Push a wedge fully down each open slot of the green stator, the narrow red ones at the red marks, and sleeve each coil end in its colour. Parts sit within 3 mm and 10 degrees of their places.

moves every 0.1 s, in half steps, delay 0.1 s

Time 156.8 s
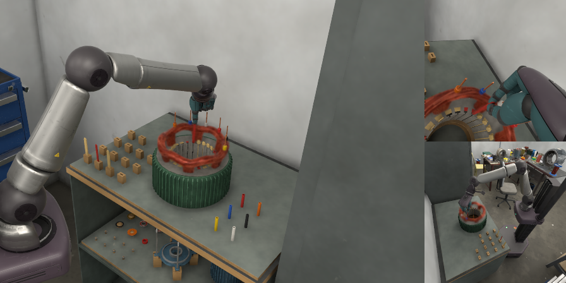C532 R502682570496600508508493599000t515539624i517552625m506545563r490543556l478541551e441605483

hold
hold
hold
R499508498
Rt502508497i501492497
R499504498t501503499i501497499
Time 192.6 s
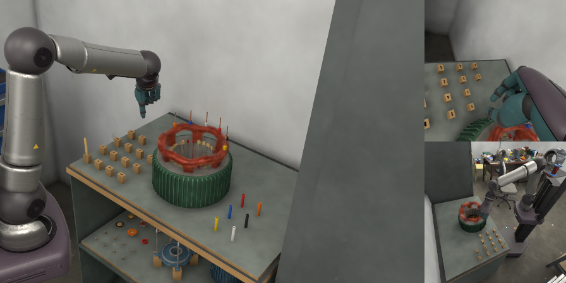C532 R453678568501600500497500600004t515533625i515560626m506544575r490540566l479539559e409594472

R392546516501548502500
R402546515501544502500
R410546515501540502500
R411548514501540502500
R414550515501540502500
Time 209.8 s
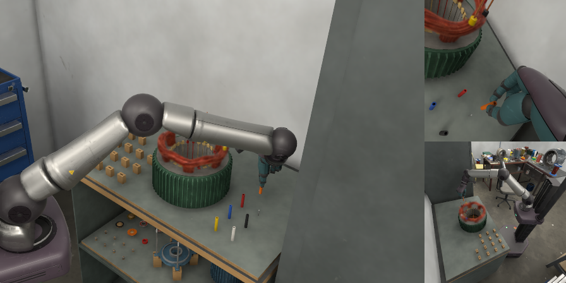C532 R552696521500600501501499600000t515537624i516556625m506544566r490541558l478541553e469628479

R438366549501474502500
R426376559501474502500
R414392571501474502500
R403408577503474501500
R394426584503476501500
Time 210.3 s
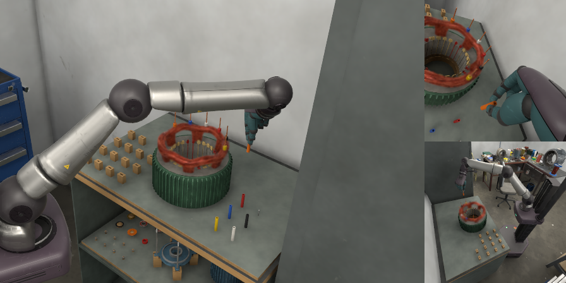C532 R537668533499600502481498598000t515537624i516556625m506545564r490541558l478542552e461619482

R387440588503476501500
R383456593503476501500e442464531
R382470596503474501500e443470533
R380486597504474502500e447476533
R380500597503474501500
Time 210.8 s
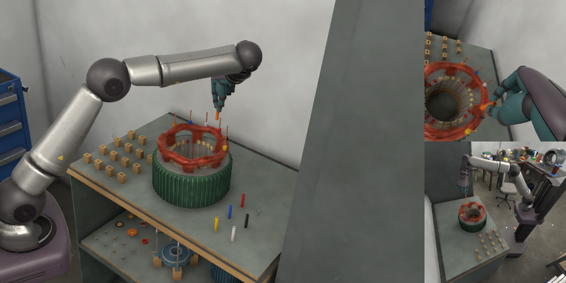C532 R515658551499600504464496593000t515537624i516556625m506545564r490541558l478542552e450612487

R383514593503476501500
R389526587503476501500
R413534566503482501500
R442538543501486502500
R473526520
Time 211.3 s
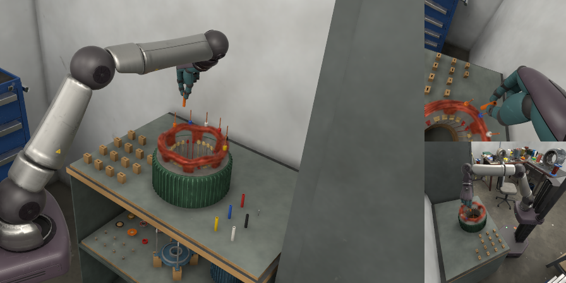C532 R490661572497600505448494585000t515537624i516556625m506545564r490541558l478542552e441609493

hold
hold
R498498497
hold
hold
R495500491496500498500
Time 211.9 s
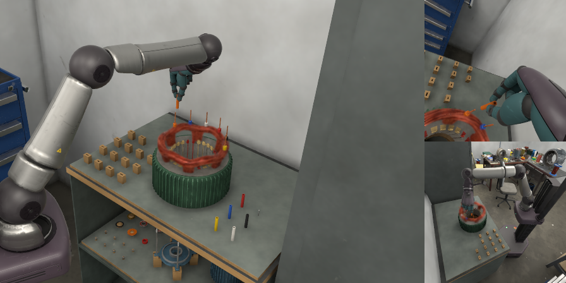C532 R487665575496600505445494584000t515537624i516556625m506545564r490541558l478542552e440609494

R491502484490500494500
R488504484
R490504487
R495504491
hold
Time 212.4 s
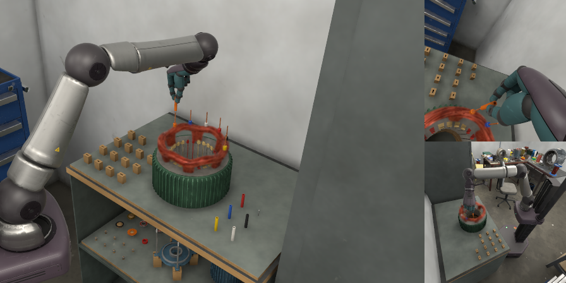C532 R485666573499600500445499584000t515537624i516556625m506545564r490541558l478542552e438608493

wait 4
R500498496
hold
hold
R500502496
R500508496
R500514496
R498516497
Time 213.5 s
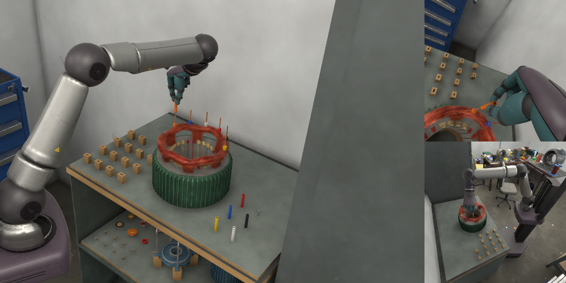C532 R485667572499600500445499584000t515537624i516556625m506545564r490541558l478542552e438608493

hold
hold
hold
R501514497t502509497i501492498r500501500
R501530497t502512496i501489497r500501499
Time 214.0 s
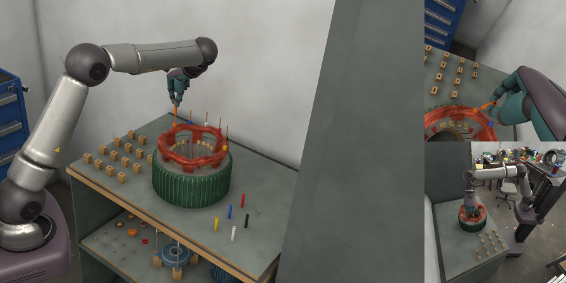C532 R485669572499600500445499584000t515538624i516556625m506545564r490542558l478542552e438608493

R498542497t502513495m500500499
R498542497i502487496l500500499
R500536496t502512496i502487495r499501499
R500528496m500500499
R501518497
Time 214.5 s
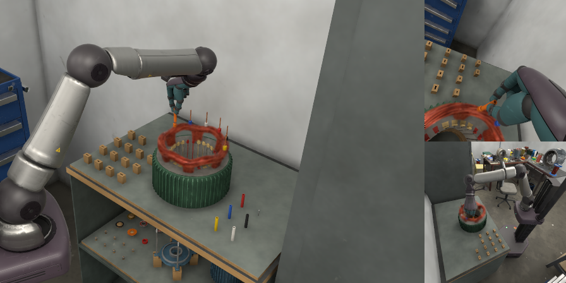C532 R485676572499600500445499584000t516539624i516557626m507545563r490543556l478542551e439609494

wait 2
R500504496
hold
Rt501509497i502491497
R500502496t500503499i500497499
R500500496t500499500i500501500
R500498496t500497500i499503500
Rt500495500i499504500
R500496496t500492500i499506499m500499505r500498503l501498502
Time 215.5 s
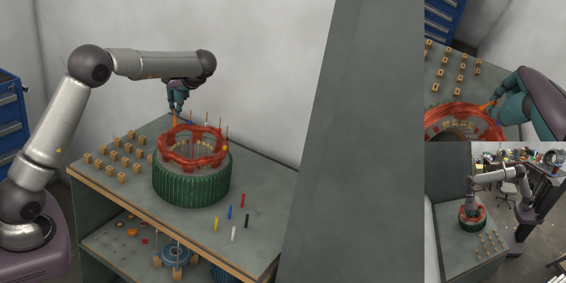C532 R485678572499600500445499584000t516537624i516558626m507545563r489543556l478542551e439609494

R498494497t500494500m500499504r500499503l501497503
R498488497i500503500m500499508r500498507l500499504
R500482496r500500504l500499503
R504462491m500501504r500500504
R513446479m500500502r500500502l501500502
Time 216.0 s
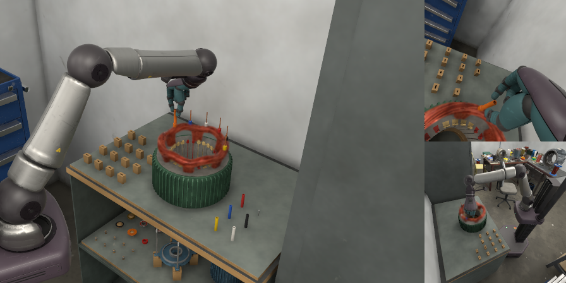C532 R485676572499600500445499584009t515530624i515564625m507543571r490541562l478539555e439608493

R541444447500502500500m500500502r500500502l501500502e503496485
R567460413500506500500r500500502
R586478388500508500500m499500502l500500502
R594494379500508500500r500499501
R593508377500506500500l500500502
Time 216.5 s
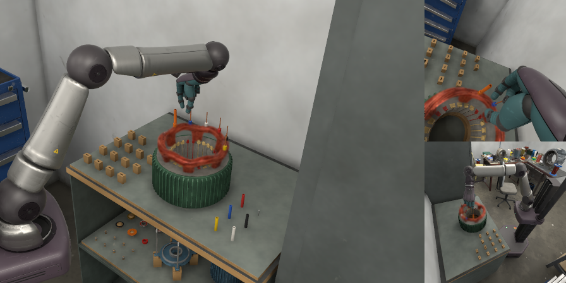C532 R495667560499600500448499585009t515529624i515564626m507543573r490541565l478539558e441607489

R594522379499506498500r500499501l501500501
R591538381499506498500
R588552385499508498500
R580572391500508500500e554534481
R575588401500508500500
